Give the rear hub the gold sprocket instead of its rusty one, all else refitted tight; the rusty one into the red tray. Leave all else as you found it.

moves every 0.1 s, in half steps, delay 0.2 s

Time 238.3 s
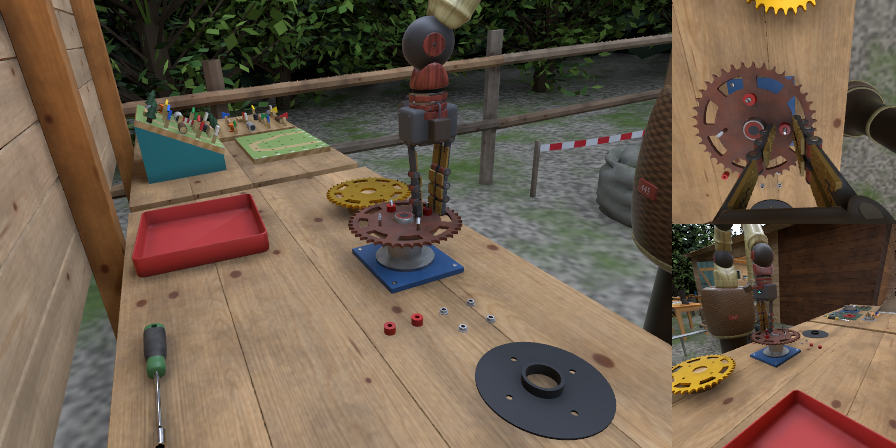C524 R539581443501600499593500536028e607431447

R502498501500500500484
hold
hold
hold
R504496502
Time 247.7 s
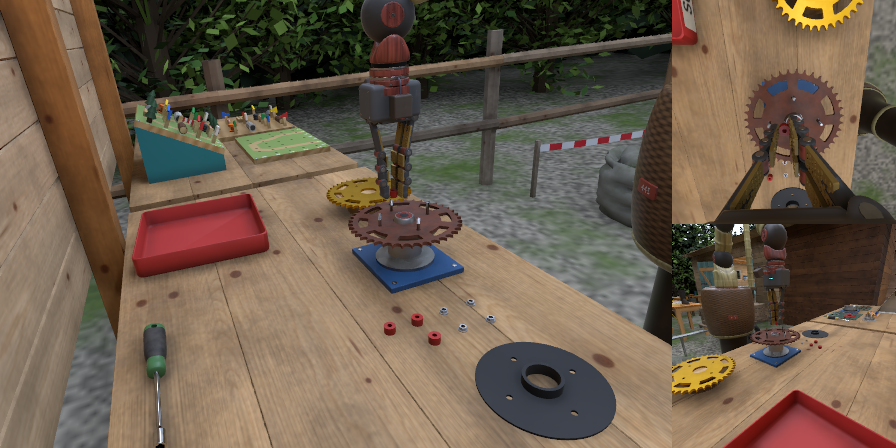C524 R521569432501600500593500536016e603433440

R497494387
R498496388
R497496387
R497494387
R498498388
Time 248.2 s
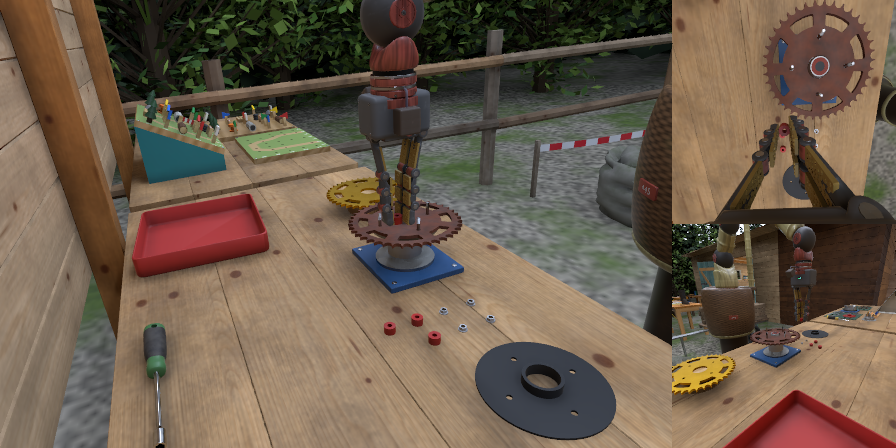C524 R520569403501600500593499536016e603438425

R498508394
R499540415
R499572442
R500594473
R501594494
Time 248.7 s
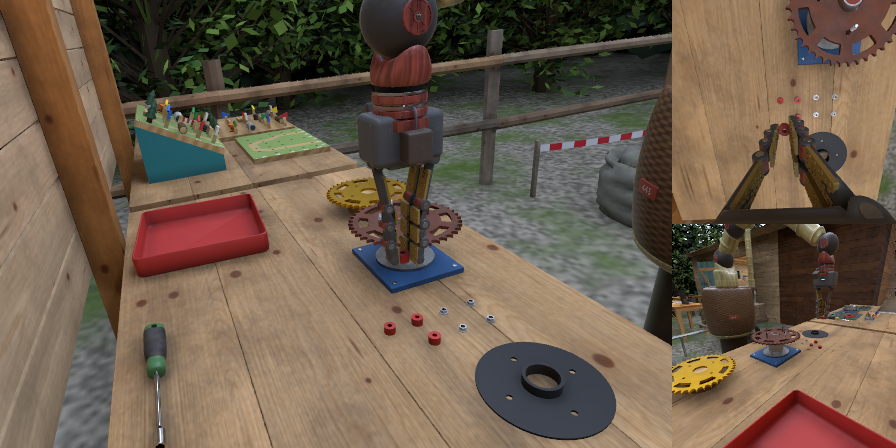C524 R519574378501600500593499536016e600450412

R505586504
R505574504
R503560504
R503548504
R501534503
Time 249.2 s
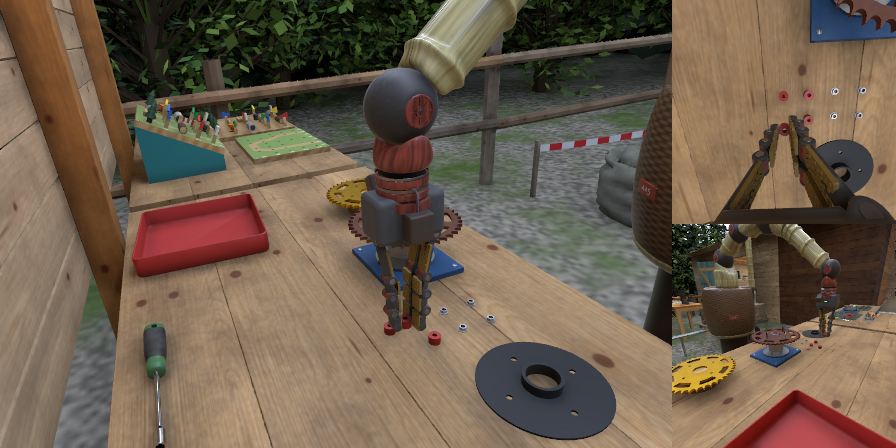C524 R518596375501600499593499536016e596464410

R503524504499500502512
hold
R504500502
hold
hold
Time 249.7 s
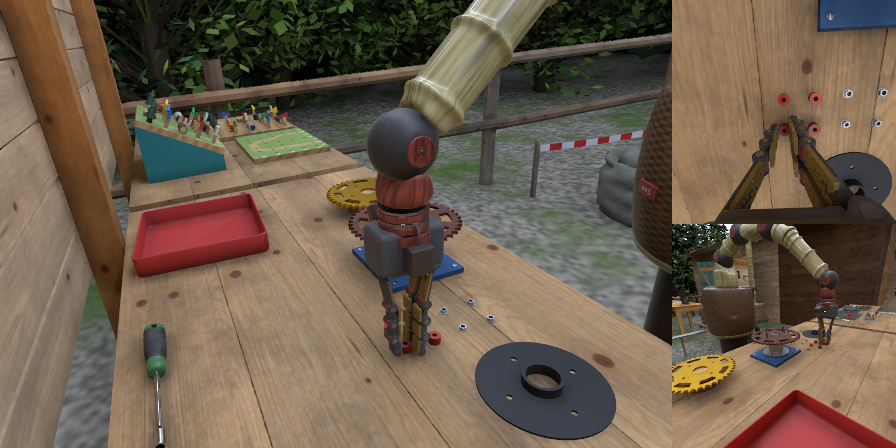C524 R518603376500600499593500536016e595468410

hold
hold
hold
hold
hold
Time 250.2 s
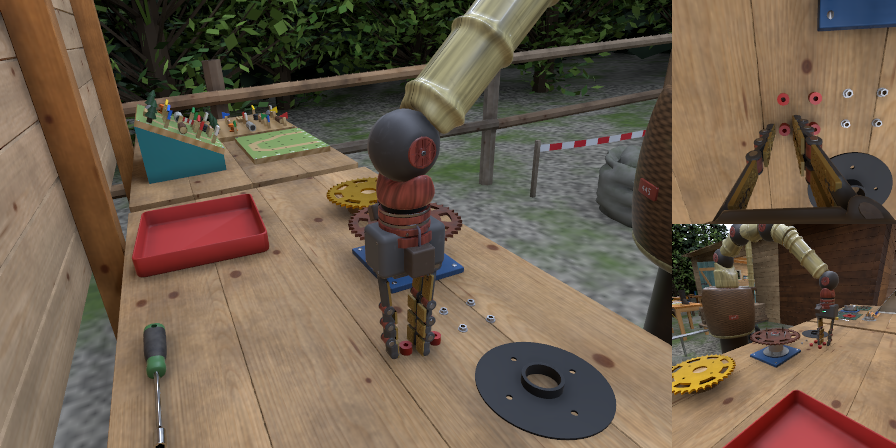C524 R518604375500600499593500536028e595468410

R503478504500500500496
R503458504
R501434503
R504422502
R504410502
R504404502501498498500
R503408504
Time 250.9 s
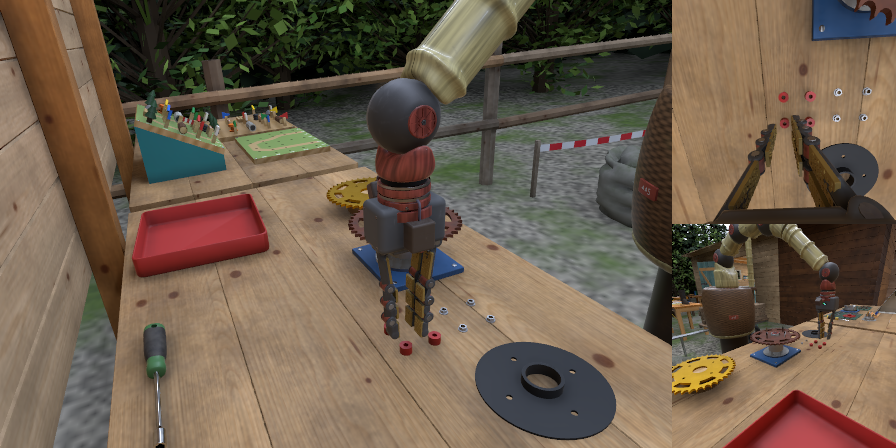C524 R518591376500600499593501536024e598457411

R501414503500498500500
R503426504
R501434503
R505448504501498498500
R504458502
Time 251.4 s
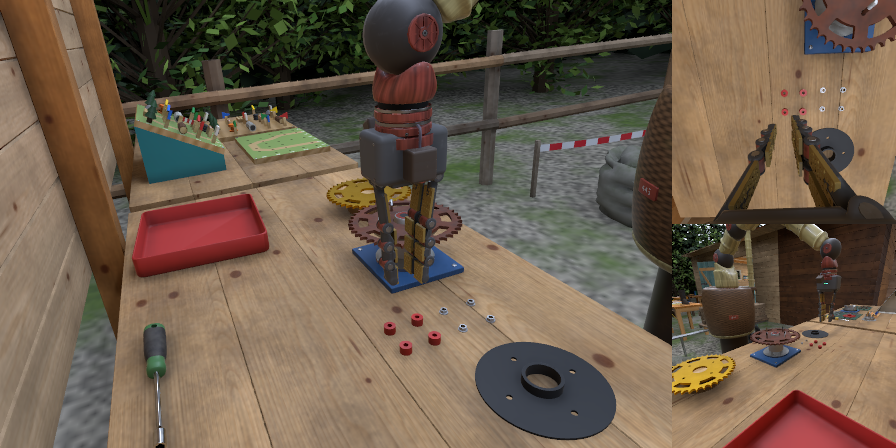C524 R518571376499600499593501537024e602445413

R504474502
hold
hold
hold
hold
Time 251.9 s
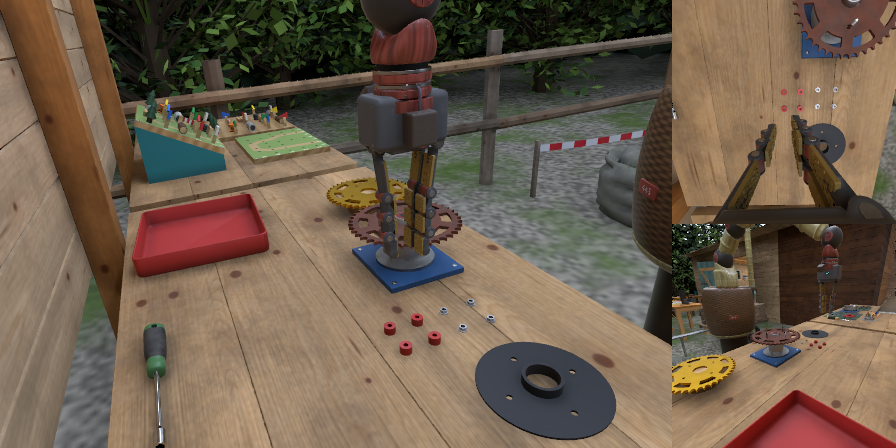C524 R518564376500600499593500538024e603442413

R504496497497500501500
R508498488494502504500
R510500478491502505500
R515502469488502507500
R516502463482502509500
R518500458479504512500
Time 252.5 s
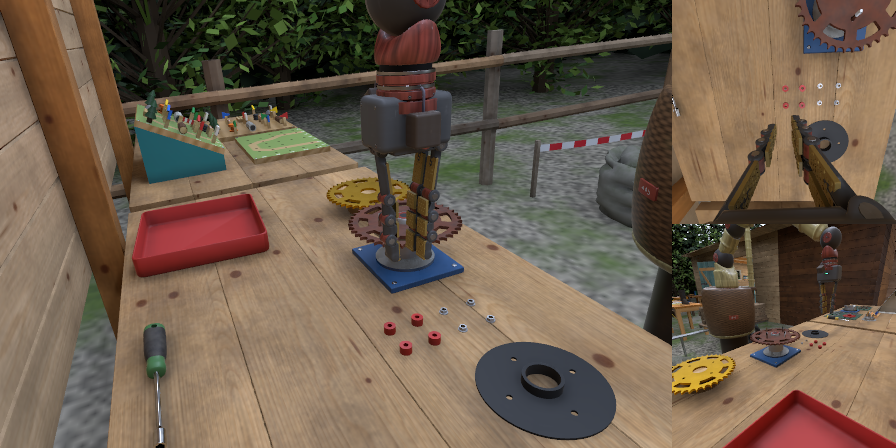C524 R519565372498600495593504537024e605441413

R519500456478508514500
R522498455477510516500
R523496458475512519500
R522492464476516522500
R523492476478520523500
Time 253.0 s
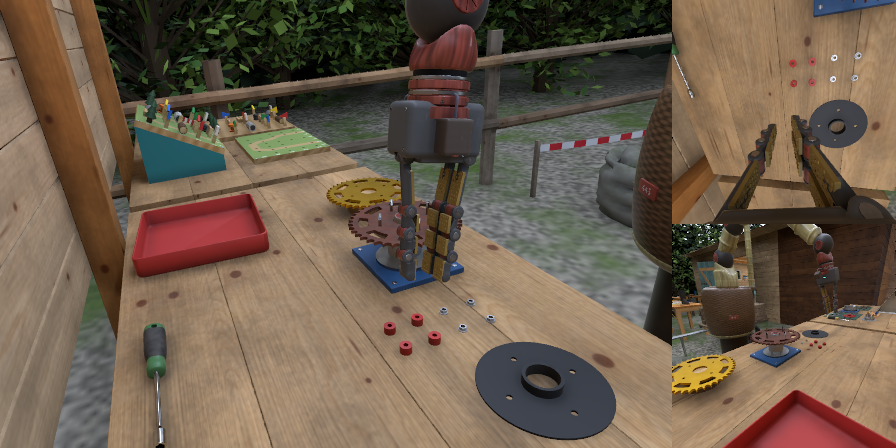C524 R523566361486597478594520529024e611435413

R522490491480522524500
R523492507483524525500
R525492527488528525500
R527494546492532525500
R530494566496534527500
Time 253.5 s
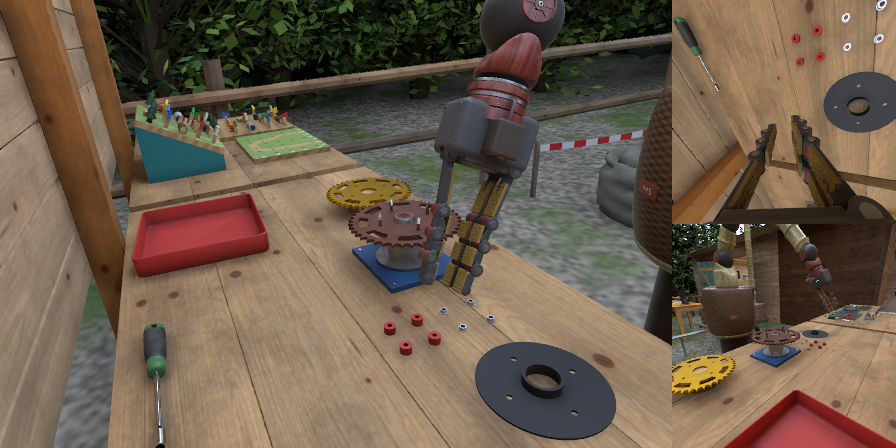C524 R528565358461587468590543507024e622429415

R536496582502536528500e546496511
R543500599508536524500e537490507
R548502612512536521500
R554502619515534520500
R558500624518534518500
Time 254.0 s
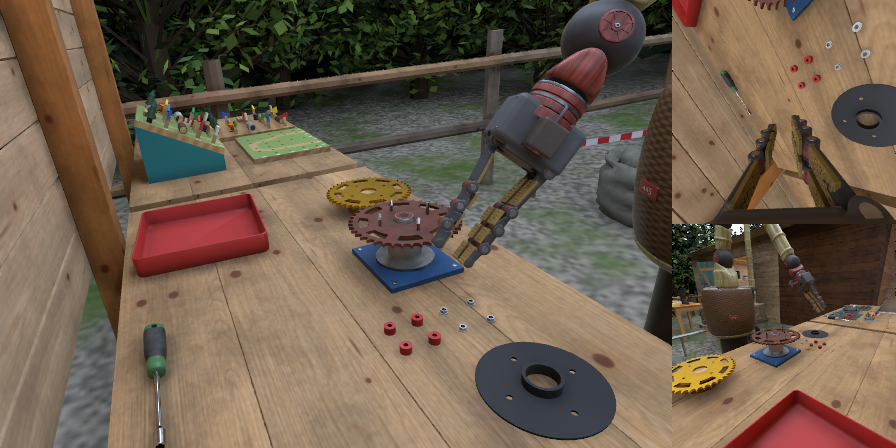C524 R536564377436575484577562482024e636427420

R561496623521532517500
R562496616523530513500
R561496607521528512500
R557494594520524510500
R550494580518520509500
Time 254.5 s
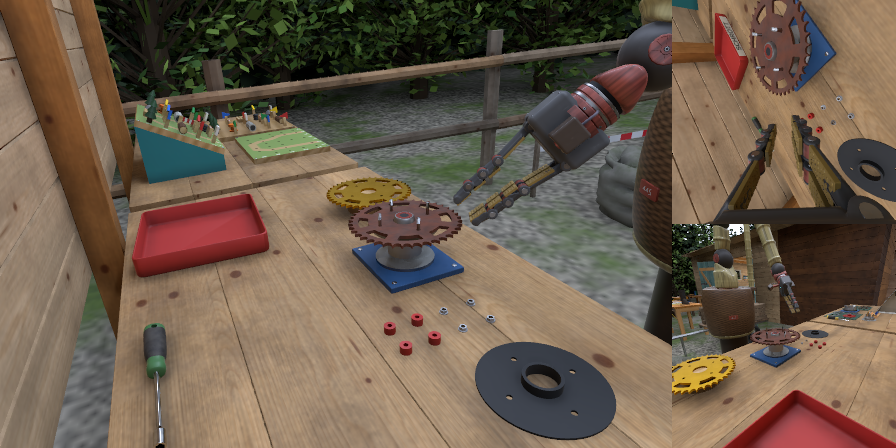C524 R550563406425565514561575475024e641424420

R540492564515516505500
R531496546512512503500
R517496528
R509498513
hold
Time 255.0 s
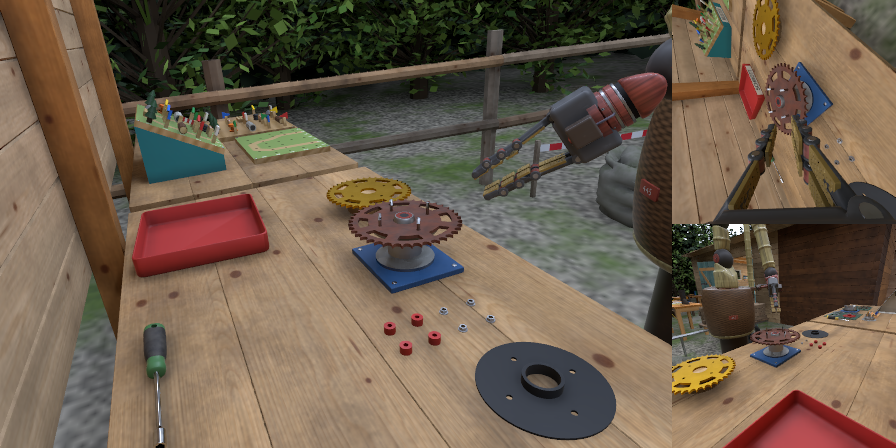C524 R561562423425558532553582477024e642424420

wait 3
Re548532530
R502498501
hold
Re548532530
hold
hold
R505516504506502512500
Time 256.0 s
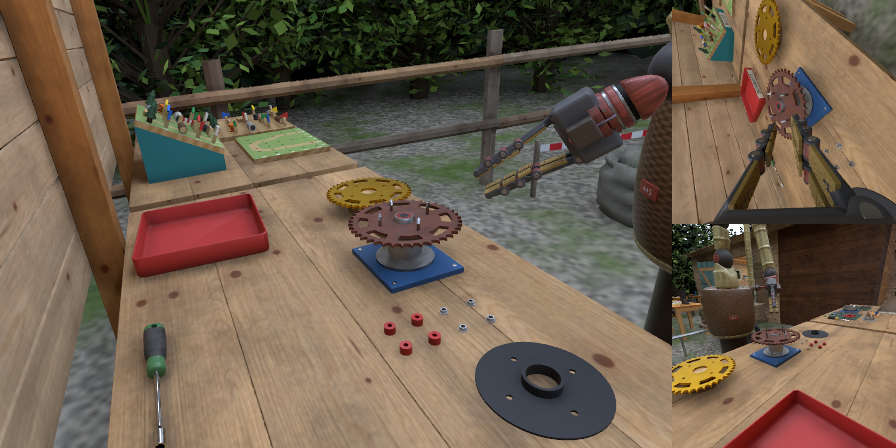C524 R561563423425557533553582477024e642424420

R506534505510502525500
R509550504515500534500
R506550501516500536500
R507552503516500536500
R505552507516500536500
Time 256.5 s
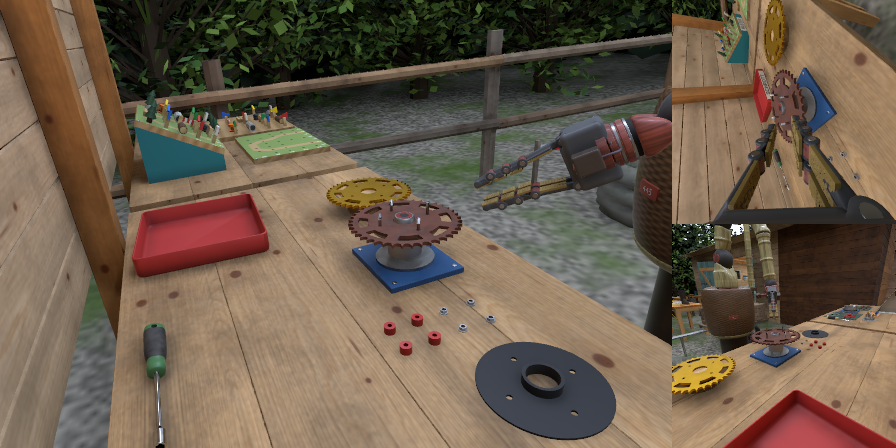C524 R561571424416539538536592484024e636441410

R500552509514498536500
R492552512514498536500
R477546516513498533500
R465538521510500525500
R458520522506500514500
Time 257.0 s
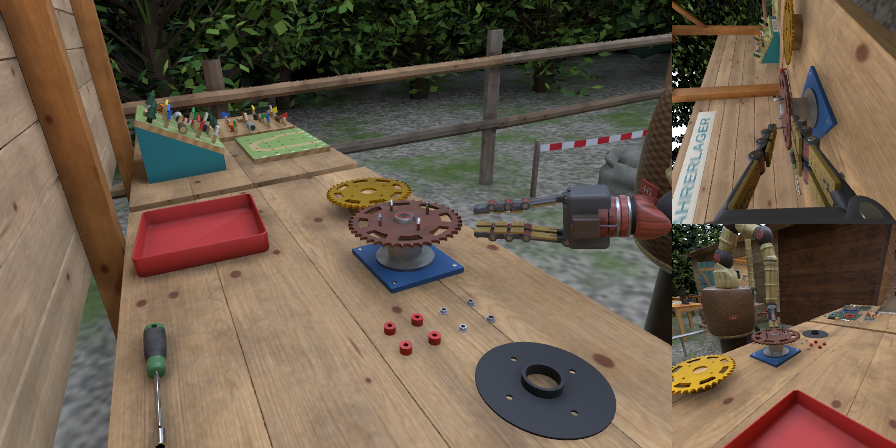C524 R559584426409507540506600497024e628475402

R461506521502500505491
R467496517
R472496516
R473494514500498500500
R473496514
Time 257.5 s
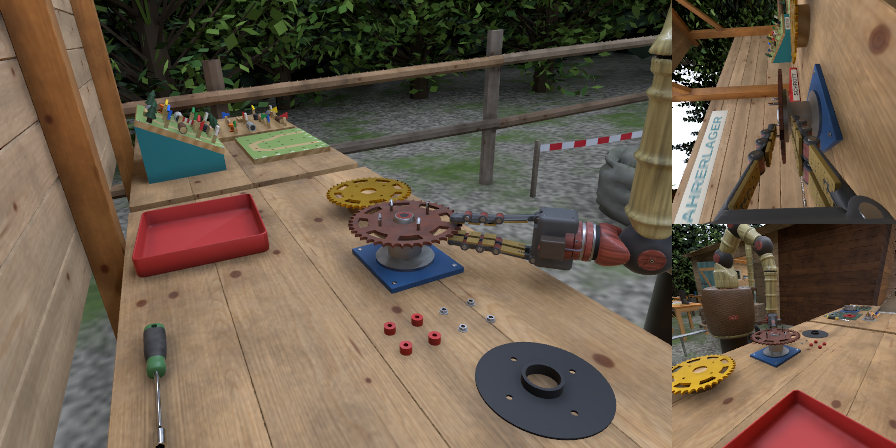C524 R550587430409500541500600500024e621483407

R477496511
R484496510
hold
R493494505
hold
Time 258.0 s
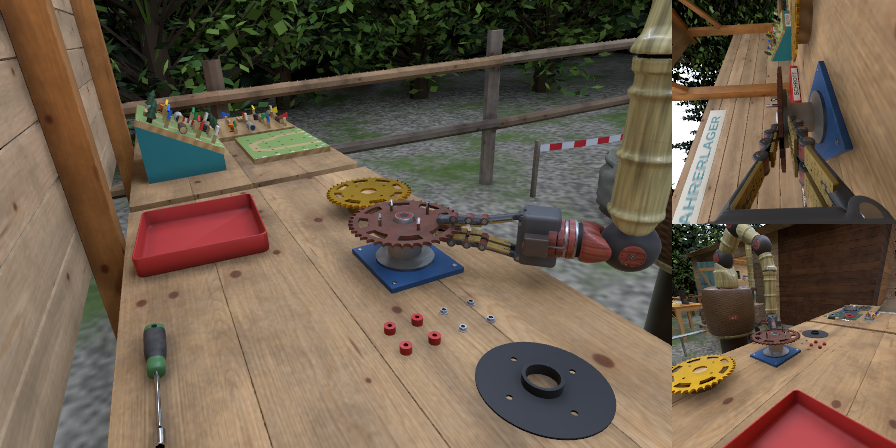C524 R546587432408500540500600500015e619483410

hold
R493494505499502502485
hold
hold
hold
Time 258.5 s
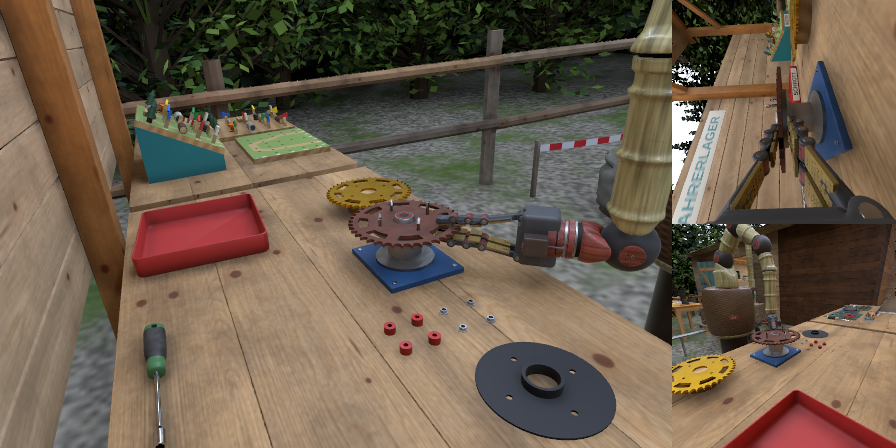C524 R545588432409501540500600500015e619483410

hold
hold
R493494505
hold
hold
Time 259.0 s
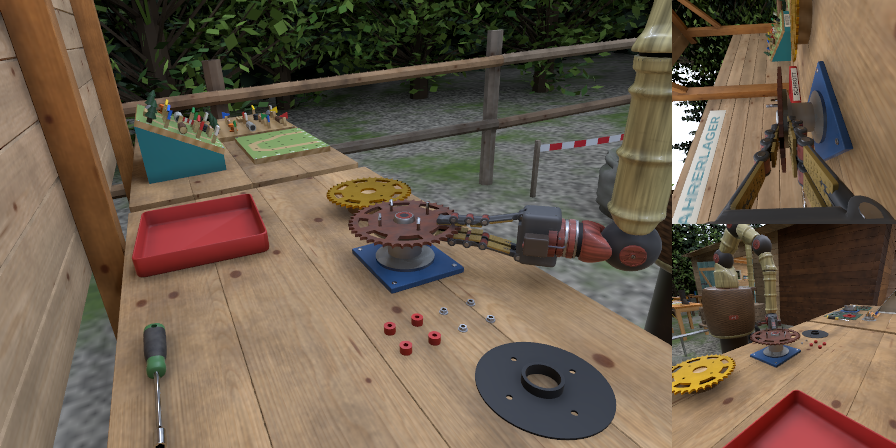C524 R546587432408500540501600500012e619483410

R493502505500500500500
hold
hold
hold
hold
R498498504499500502500
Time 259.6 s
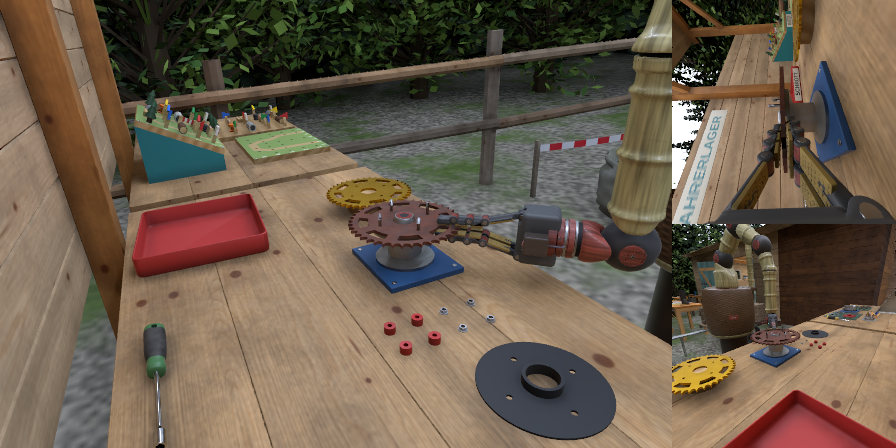C524 R546587432409499540500600501006e618483410

R501496503500500504500
R503490504501500507500
R503484504503500508500
R503482504
hold
hold
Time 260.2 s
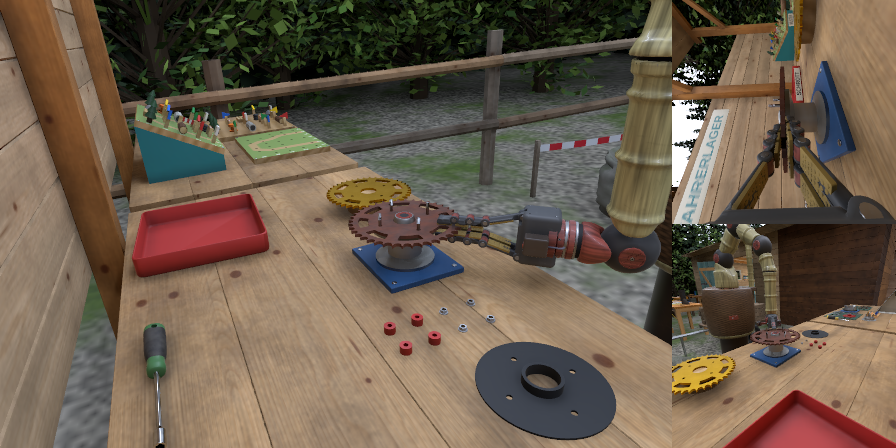C524 R546587432408498540499600502006e619484410

hold
hold
R500484500
R502482501500500504500
R502476501
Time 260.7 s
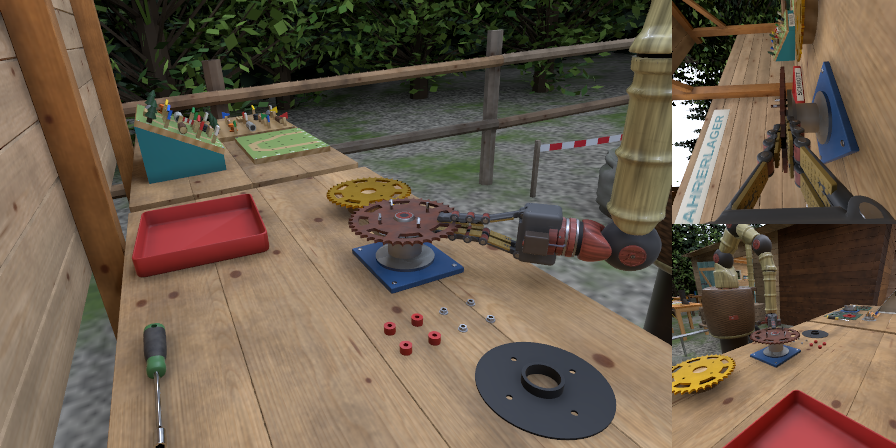C524 R546585432408498540498600502006e619483410

R502472501
R502466501
R502458501503502508500
R501452503e510478507
R501448503
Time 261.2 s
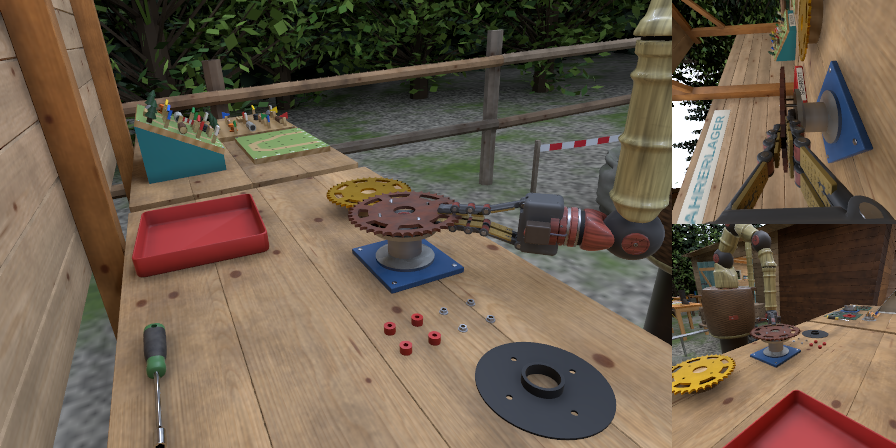C524 R546580432408499540499600501006e620476410

R501448503503500508500
R502452501
R500456500
R500460500
R502466501
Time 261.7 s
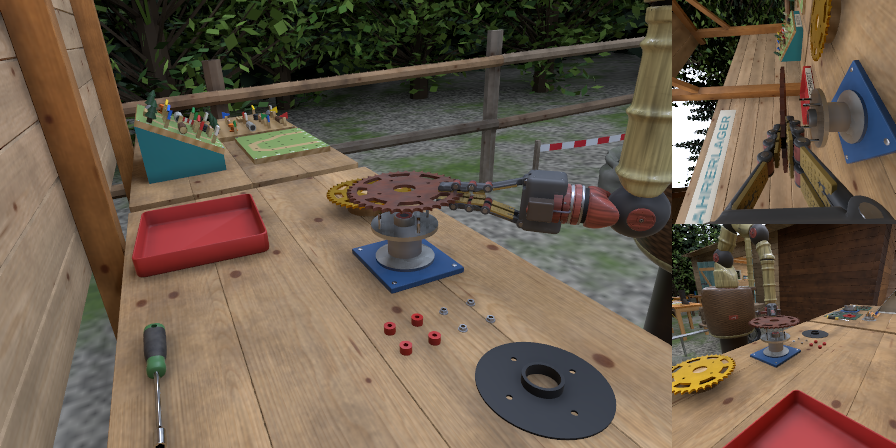C524 R546570432409498541498600501006e623469412

R503468504
R503478504
hold
hold
hold
